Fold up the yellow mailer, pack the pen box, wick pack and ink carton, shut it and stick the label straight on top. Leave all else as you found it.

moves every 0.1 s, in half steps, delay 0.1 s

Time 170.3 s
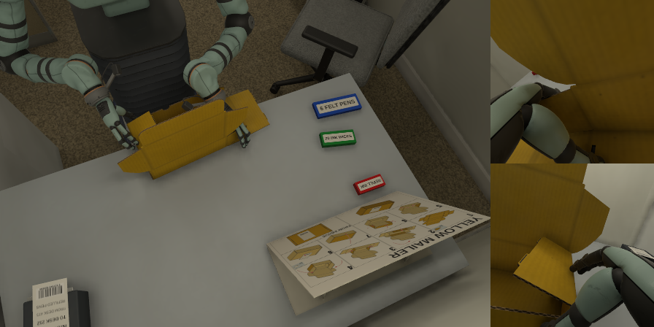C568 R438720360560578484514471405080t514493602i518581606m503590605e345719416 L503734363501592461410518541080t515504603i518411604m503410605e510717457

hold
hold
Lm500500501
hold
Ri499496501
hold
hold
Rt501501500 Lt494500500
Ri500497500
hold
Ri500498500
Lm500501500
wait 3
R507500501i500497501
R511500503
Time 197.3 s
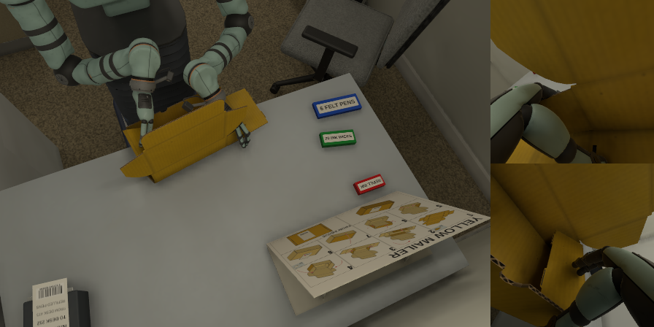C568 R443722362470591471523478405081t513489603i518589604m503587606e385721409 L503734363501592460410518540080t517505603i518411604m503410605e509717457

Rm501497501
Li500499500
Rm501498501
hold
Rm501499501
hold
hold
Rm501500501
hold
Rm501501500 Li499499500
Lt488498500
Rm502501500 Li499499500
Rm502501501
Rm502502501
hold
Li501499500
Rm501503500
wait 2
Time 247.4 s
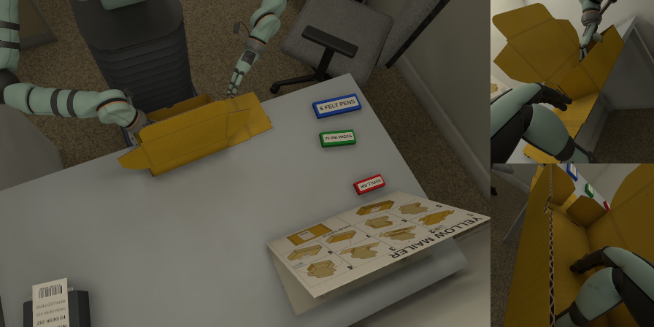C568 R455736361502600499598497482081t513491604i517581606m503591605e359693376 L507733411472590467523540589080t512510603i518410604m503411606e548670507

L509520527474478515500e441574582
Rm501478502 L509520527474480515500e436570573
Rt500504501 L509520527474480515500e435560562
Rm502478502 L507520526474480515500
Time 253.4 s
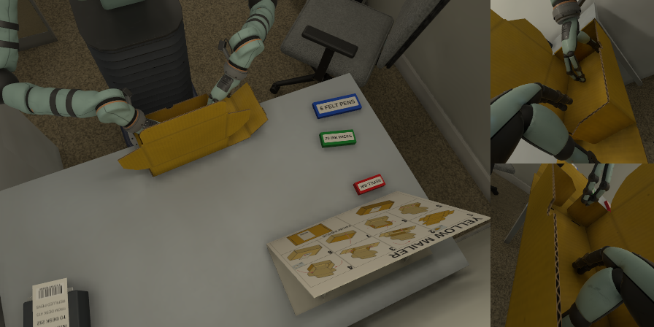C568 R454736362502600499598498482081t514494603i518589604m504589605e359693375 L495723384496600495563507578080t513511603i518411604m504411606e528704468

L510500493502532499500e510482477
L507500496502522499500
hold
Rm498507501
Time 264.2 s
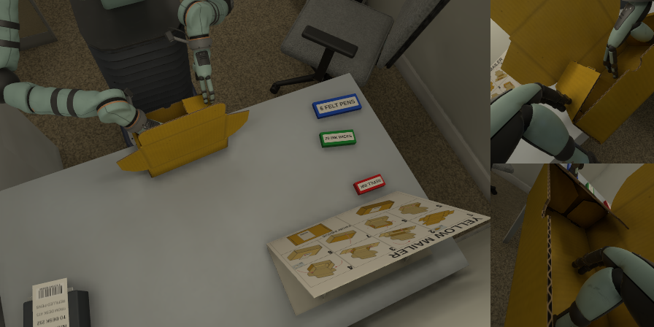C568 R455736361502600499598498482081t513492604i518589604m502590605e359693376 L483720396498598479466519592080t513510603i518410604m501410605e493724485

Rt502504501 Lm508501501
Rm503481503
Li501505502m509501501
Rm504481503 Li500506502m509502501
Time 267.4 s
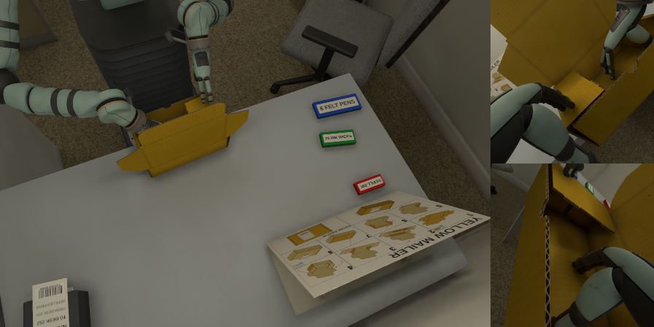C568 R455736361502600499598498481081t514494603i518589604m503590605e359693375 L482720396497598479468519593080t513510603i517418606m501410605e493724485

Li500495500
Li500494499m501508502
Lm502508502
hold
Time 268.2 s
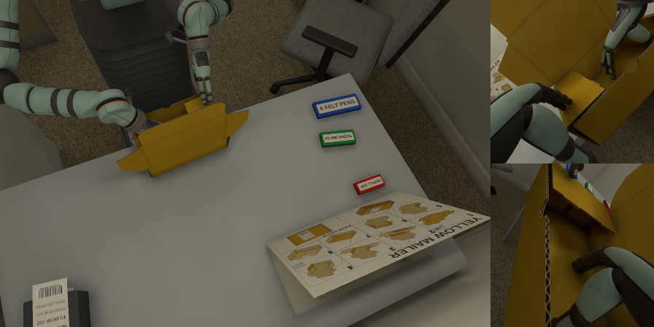C568 R455736361502600499598498481081t512494603i518589604m503590605e359693375 L482720396497598479468519593080t513511603i518411604m503410605e493724485

Rt500501500
hold
Lm501509502
Rt501501500
Lm500509502
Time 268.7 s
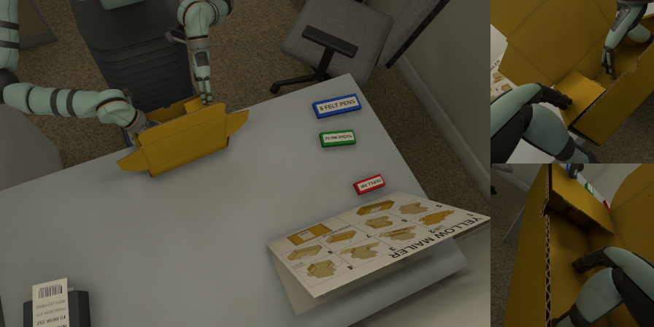C568 R455736361502600499598498482081t512494603i518589604m504590605e359693376 L482720396497598479468519593080t513511603i518411604m504410605e493724485

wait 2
Rt501501501
Rt502501501
Lm499509501
Rm502483502
hold
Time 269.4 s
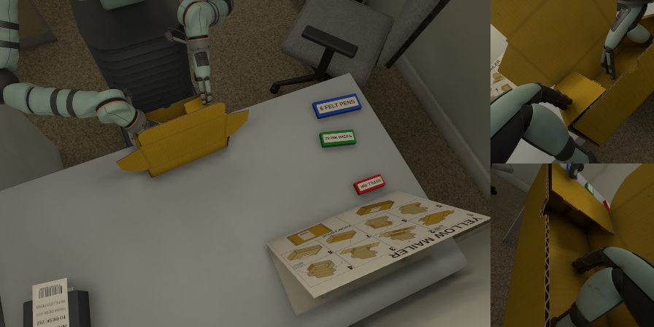C568 R455736361502600499598498482081t512494603i518589604m504590605e359693375 L482720396497598479468519593080t513511603i518411604m504410605e493724485

Rt502501500
hold
Rt503501500
Lt500499500i500504501
L504500500505502493500t500493501i500510501m500510500
L509490500510506484500t500488501i500514501m500513500
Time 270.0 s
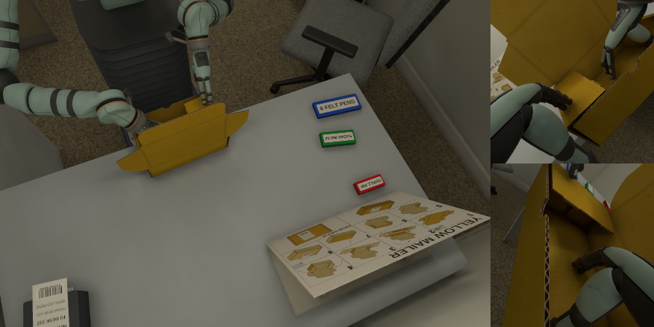C568 R455736361502600499598498482081t512494603i518589604m504589605e359693375 L482720396498598479468519593080t513510603i518414605m503411605e493724484

L505492497511510478500t500485501i500512500m500513500
Rm502484502 L497498490512516476500t500487500i500512500m500512500
Rt503501500 L497504490511524486500t500488500i500512500m500512500
L503508492506530499500t500488500i500512500m500512500
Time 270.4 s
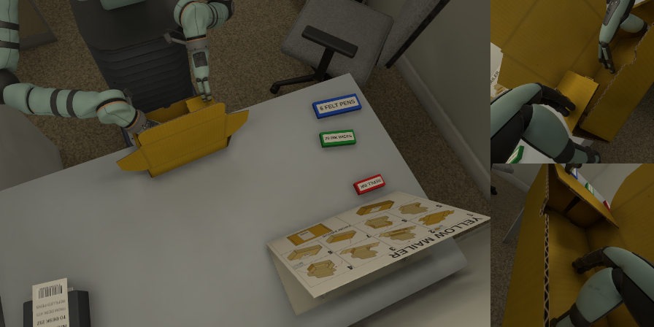C568 R455736361502600499598498482081t513493603i518589604m504589605e359693375 L483719395512598486480516597054t513493605i517427605m503427605e495723478

Rm501484502 L508510494505532506500t500494500i500503500m500501500
Rt504501501 L509514495506534508500t501484497i500510499m501505499e562480506
L510516493506536508500t502474493i500518497m501509499e564478506
L511518490508536507500t503471490i500523495m501511499
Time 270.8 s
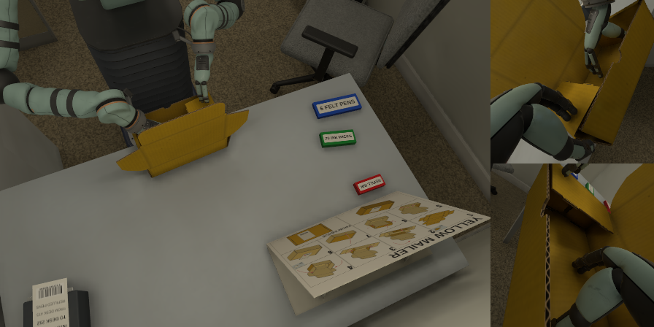C568 R455736361502600499598498482081t513493603i518589604m503590605e359693375 L484719393506599486504514599032t513479603i517433605m503435603e508719479

L512522492511536508500t502480492i500521495m500510499
L514524493510536506500t498518504i501500501m500499503
Rt502501500 L515528490511534503500t497521504i501495502
L516530487511532499500t496524504i502492503m500494505
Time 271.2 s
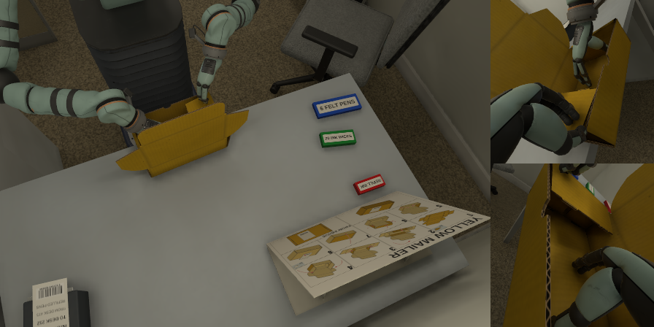C568 R455736362502600499598498482081t515494604i518589604m503589605e359693375 L485719392498599488531512594013t516470602i517444603m504444602e518713477

L515534486510532497500t494523502i502490503m500492505
Rt500501500m502485503 L515538486510534497500t492523502i502489503m500490506
Rt499501500 L516544483510534497500t489523501i501489503m500487506
Rt498501500 L515548481510534497500t487524501i501490502m500486506e502494483
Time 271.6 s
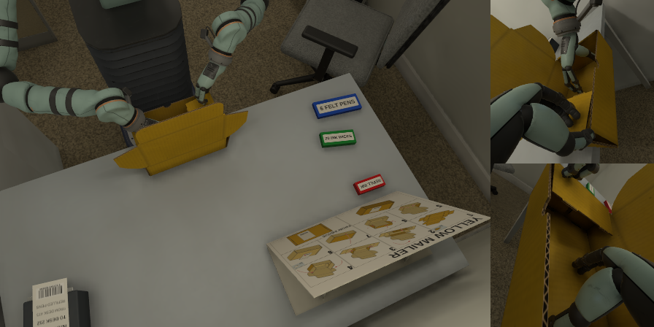C568 R454736362502600499598498482081t516494603i518589604m504588605e359693376 L486720390497600492554508584027t521482604i518438606m504445601e524709472

Rm502486502 L515548481510534497500t487512499m499483509e499496480
Rt497501500 L515548481509534495500t499493500i499502499m499480511
Rt497501500m501487502 L514546484509534495500t503486500i499505499m498480511
Rt496502500 L507520487505534497500t505486500i499505499
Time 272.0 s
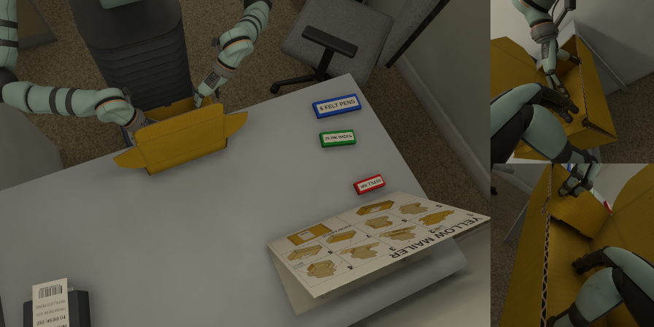C568 R455736362502600499598498482081t516493603i518589604m505586605e359693375 L487727387498600497574503567051t508495605i518434606m504429608e525707467

Rm500492503 L501510493503532496500i499504499m499501500
Rm499494503 L498510492503530496500m501510497
Rt497501500m499495503 L499508494504520498500i500503500m501511497
Rm499495503 L500504496502508499500i500503500m501508497
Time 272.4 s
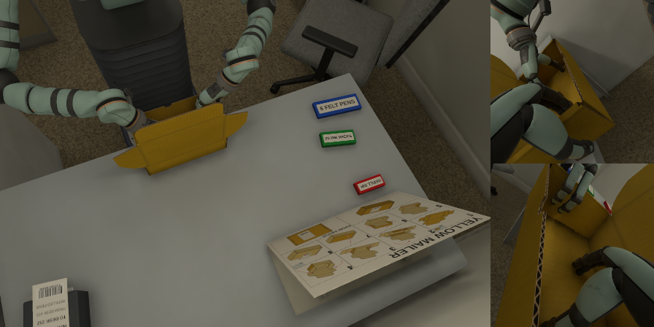C568 R455736362502600499598498482080t514495603i518589604m505585605e359693376 L488730385500600500588500548037t512484605i517437605m503432608e526704461

Rm499496503
Rm499497503 Lm500502499
Rm498497503 Lm500502499
Rt499500500m498498503
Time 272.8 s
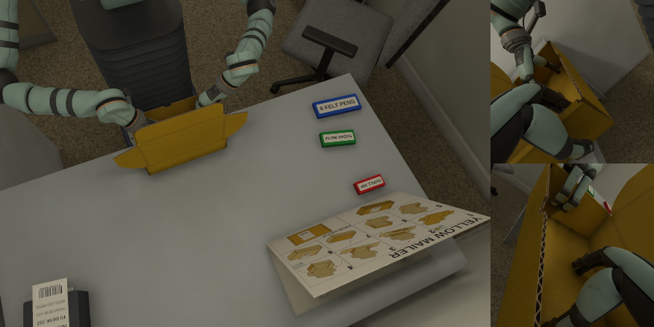C568 R455736362502600499598497482080t512495603i518589604m505586606e359693376 L488730385500600500589500546033t513484605i518439605m504437605e526704461

Rm498499503
Rt501500500m498500502
Rt501499500 Lm500502500
Rt501497501m498501502 Li500500499
Rt501496500
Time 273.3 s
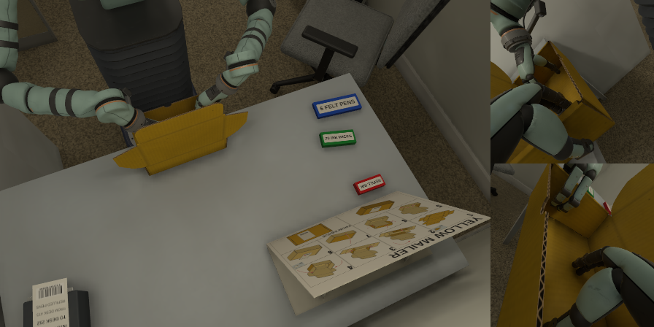C568 R455736362503600499598497483081t512495603i518589604m504586606e359693376 L488730385500600500589500546033t513484605i518439605m504438605e526704461

Rt501497499m497502501
Rt501498498m497503501
Rt501498499 Li500500501
Rt501499500m497504501
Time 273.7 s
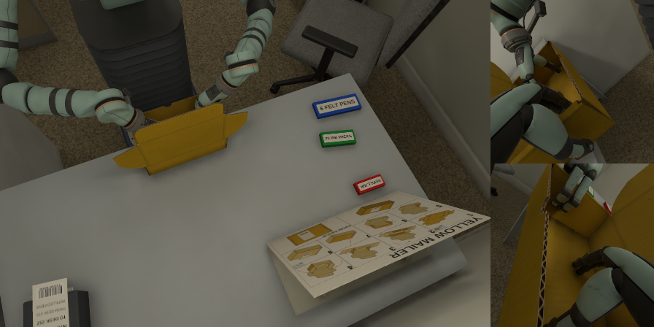C568 R455736362503600499598497483081t513491603i518589604m504587606e358693376 L487730385500600500589500546033t513484605i518438605m504438605e526704461

Rt500499501m496504501
Rm496505501
hold
hold
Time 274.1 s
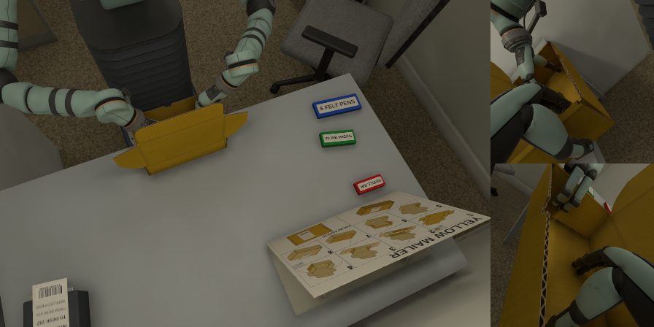C568 R454736362503600499598497483081t513490604i518589604m504587606e358693376 L487730385500600500589500546033t513484605i518438606m504438605e526704461

Rm496506500 Lm499502499
Rt499499499
Rm496507500 L501500497t500496500i500505500m500501500
Rt499498499m496507500 L498502492498504505500t500490500i500510500m501500500
Rm496507500 L496506488496506509500t500488500i500502500
Rm496508500 L503506492496504509500t500496499i500502499m500501500
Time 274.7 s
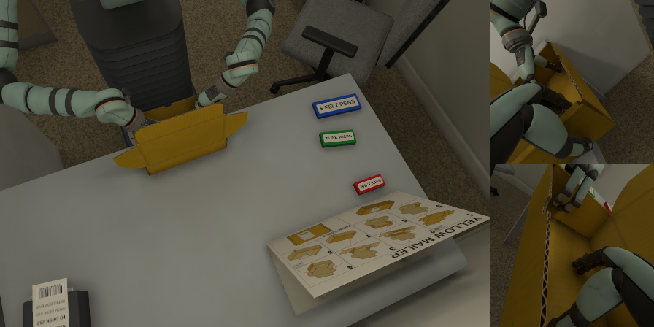C568 R454736362502600499598497483081t512490603i518589604m503588605e358693376 L487730384498600499589503545026t513479605i518443606m503438605e525704461

L505502497495502512500t501487496i500508497m500505499
L506502499494500514500t502476490i499518494m500509497
Rt501500500m498505501 L506502499493500513500t503471488i499521493m500510497
Rt501501500 L504500498495500512500i499517494
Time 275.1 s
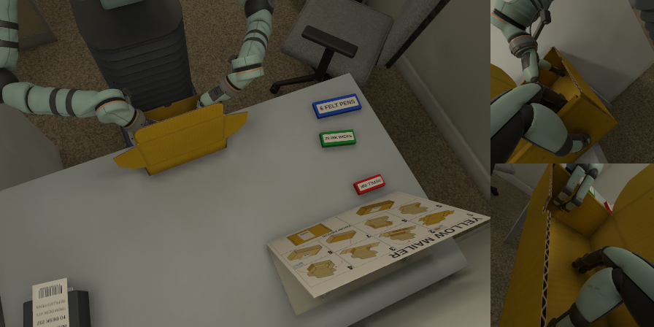C568 R455737362502600499598498483081t512488603i518589604m501595604e359693376 L488731384489599494589512543017t514475604i518446604m504444603e524706464

Rt501502500m500499502 L504498498495500512500t502473488i499519492m500507498
Rt501503500i499500500m500495502 L503498501495500512500e489514510
Rt501504501m501493502 L502498499495500512500i500519493
Rt501506502i499499500m501491503 L502496499495500512500
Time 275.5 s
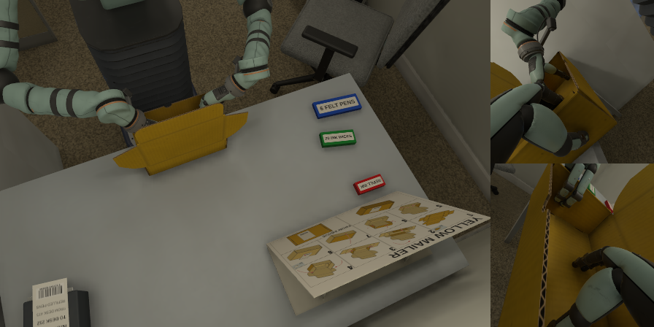C568 R455737362501600499598499482081t513488602i518590604m501599604e359693375 L489731384481598491588521543012t513472603i516448604m503446603e522709466

Rt501507502m502489503 L501494497495500512500
Rt501509502m502488503 L497494499497500511500t502474488i499518492m501507498
Rt500510503m502486504 L496494497496500506500i499516493
Rt500511503m503485504 L496492497498500501500
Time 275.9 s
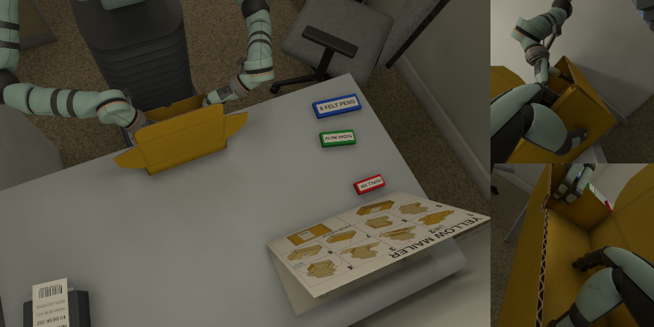C568 R455737361501600499598499482081t513489602i518589604m501597603e359693375 L489731384474596488586529542004t514469602i518453603m504451602e521710467

Rt500510503m503484504 L495492498502500495500t502475488m500504499
Rt500508502m503482504 L494494496504500491500
Rm503481504 L495494498504500494500
Rm503479504 L495494498503500496500
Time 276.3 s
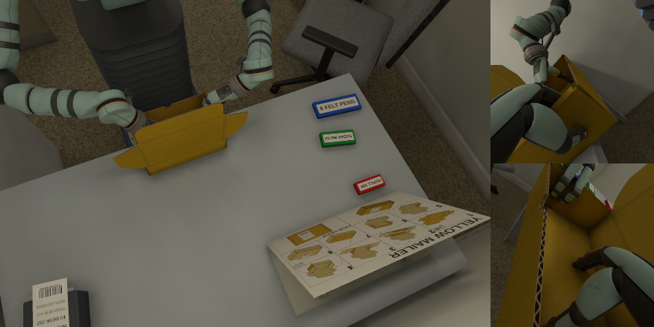C568 R455737361501600499598499482081t514490603i518589604m502597604e359693375 L489731384478597489587524542004t515469603i521453604m504451603e522709467

Rm503478503
Rt499507501m503477503
Ri500498500m503476503
Rt499506501i500497500m503475503
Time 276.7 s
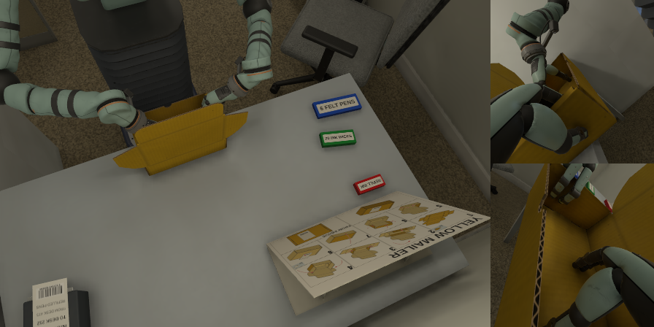C568 R455736361501600499598499482081t513490603i517588604m503595604e359693375 L489731384479597490587523543004t515469603i521453604m504451603e523708466

Ri500497501m502475503 Lt500482492i496511495m500503498
Rt499503500i500501501 L495494498501500497500t500495498i499503499m500501500
Ri500503500m501479503 L496494497503500492500t500501500i501500500m500499500
L496494497503500489500t500501500i501499500m500499500
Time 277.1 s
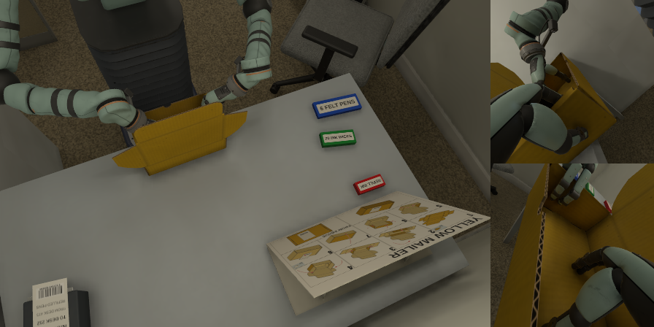C568 R455736361502600499598498482081t512493603i517588604m505586605e359693375 L489731384482598491588520543007t515471603i521452604m504451603e523708466

Rm500484503 L496496497506502490500t500501500i501498500m500498500
Rt500501500m500487502 L497498499506500490500t500501500i501498500m500497500
Rm500489502 L500490496504500491500t500507500i501493500m500493501
Rm499492503 L505464488t499512501i499488501m500489502
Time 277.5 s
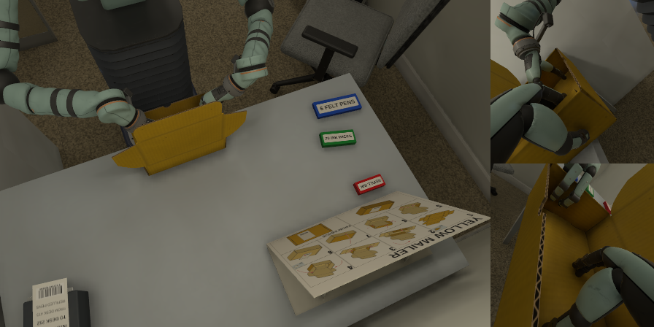C568 R455736362502600499598498482078t512494603i517589604m505581605e359693376 L489730384489599495589512543013t515474603i522449604m504447603e525706463

Rt501501500m499494503 L511442481501500497500i498489501
Rm499496503 L518434477t499507501
Rt501498501m499498503 L523442479501500502500i497497500e517470476
Rt501497500m498499503 L530470489498500505500t499501500m499499500
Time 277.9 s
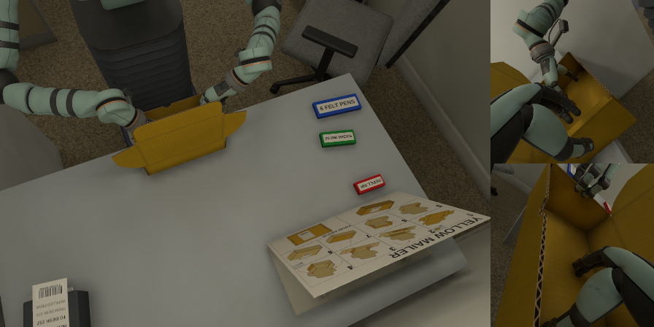C568 R455736362502600499598497483078t513495603i517589604m505582606e359693376 L493717380490599495589511543033t513484604i520438605m504438605e530698457

Rm498501503 L532496497498500505500i498499500
Rm498502503 L520514499499500503500
Rt500498500m498503503 L506520499m500499500
Rt499498500m497505502 L502520499
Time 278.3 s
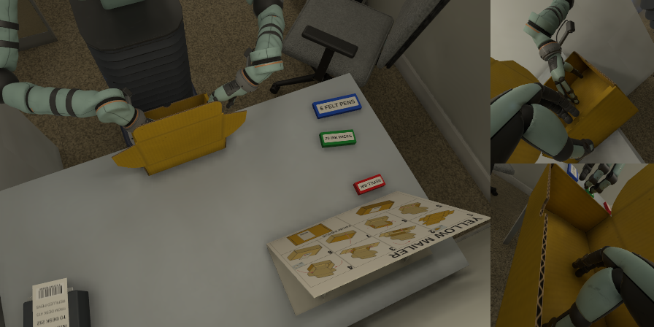C568 R455736362503600499598497483081t513492603i517589604m505582606e358693376 L497718380487599494589514543034t513484604i518437605m503437605e530699458

Rt499498500m497506502 L500520500
Rm497507501 L502526499
Rm497508501 L502532499m501499502
Rm497508500
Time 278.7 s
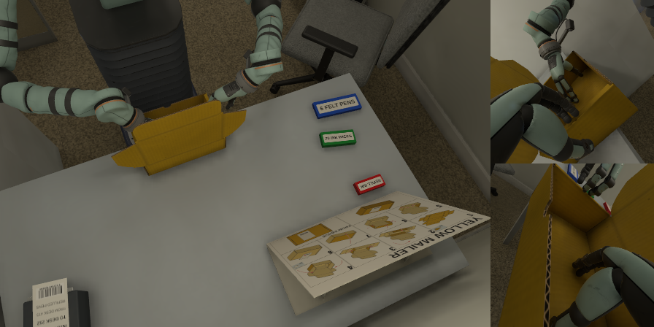C568 R454736362503600499598497483081t513490603i517589604m504585606e358693376 L496719379486599492589516543034t513484604i518437605m503437603e529700459

Rm497509500 L504528498i500499501m501499504
Rm497509500
Rm497509500 Lm501498505
Rm498507500 L504520498t500505500i500494501m501493505
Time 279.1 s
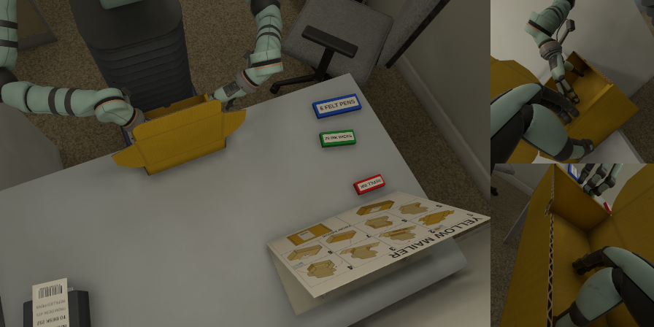C568 R454736362503600499598497483081t513489603i517589604m502591605e358693376 L496719379486599492589516543034t513484604i518438605m503438603e529700459

L502482499t500510500i501487500m501486504
L503444496502500495500t500515500i501479499m501478503
Rm500499501 L517424489487502496500t500517500i500482499m500480499e519472488
Rm500496502 L531428486474506493500t500517499i500486498m500485498
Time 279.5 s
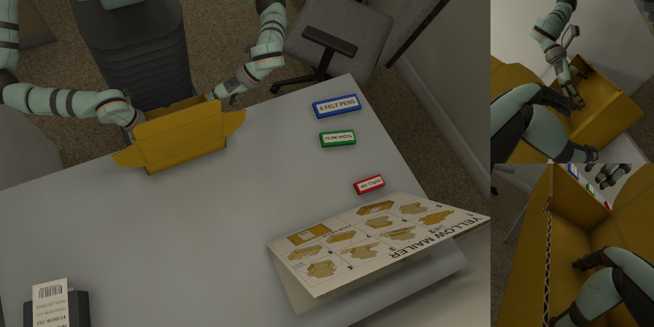C568 R455737362502600499598498482081t514487602i518589604m502598604e359693376 L498710378488599489589515542068t513499605i518418605m504417607e533695457

Rt499503501m500493502 L538434483467508492500t500512499
Rm501491503 L542438481465508493500m499497499
Rt499504501m501490503 L544438480465506493500
Rm501488503 L539444480470508493500
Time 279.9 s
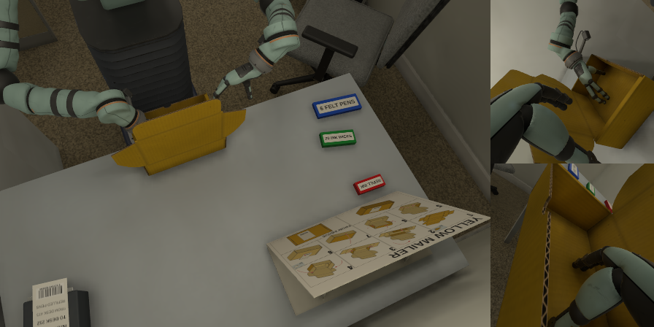C568 R455737362502600499598498482081t514487602i518589604m502598603e359693376 L507695374493593464592520532080t513510603i518411604m503410605e535692457

Rt499505501m502487503 L524466476483520498500
Rm502485504 L508486471497530499500
Rt498506502i501500500m502483504 L499496467504534500500e490468442
Rt498507502m502482504 L497498468504534500500
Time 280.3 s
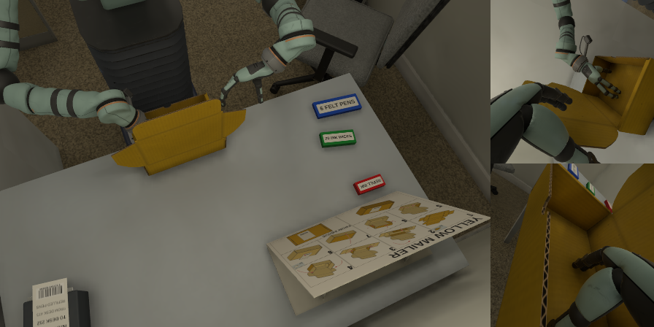C568 R455737361502600499598498482081t513487602i518589604m502597603e359693376 L511691368486591460597521512080t513510603i518411604m503410605e535687449

Rt498508502i500501500m502481504 L495498469506534499500
Rt498509503m502479504 L492498471506532499500
Rt498510503m502478504 L473498473503518501500
Rm502476503 L457498477
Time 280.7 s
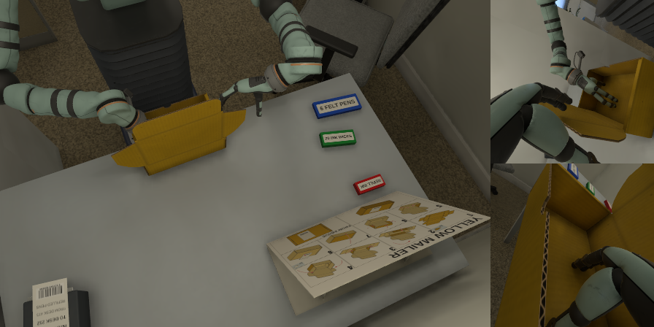C568 R455737361502600499598498482081t513488603i518588605m502597604e359693376 L507691361477592468597521491080t513510603i518411604m503410605e532679437

Rt499510502i500502499m502475503 L454498481499496498500
Rt499510502m502474503 L458498483496490500500
Rt499510502i500503499m502475503 L469500491491480500500
Rm502476503 L481500498488474499500
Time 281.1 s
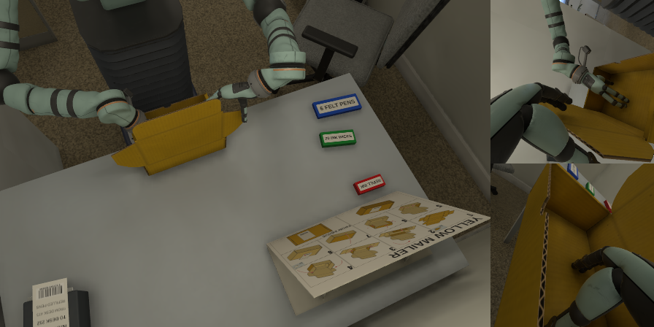C568 R455736361502600499598498482081t513491604i518587605m503590604e359693375 L499691358481591463598520499080t513510603i518411604m503410605e528683436

L492498502492484502500
Ri500501500 L498498501496494502500
Ri500499500m502483502
Rt500505501m502486502
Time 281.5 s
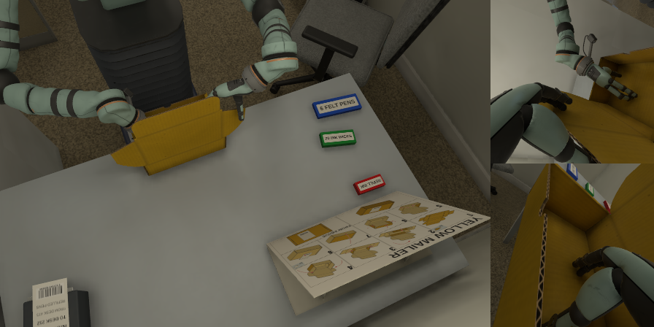C568 R455736361502600499598498482079t512495604i518589604m504582605e359693375 L498690358483589458598521505080t512511603i518411604m503410605e528686439

Rt500504501m501488503
Rt500503500m501490503
Rm501492503 L497498499t501500500
Rt501501499m501494503
Rt501500499m501495503
Rt501499499m500497503
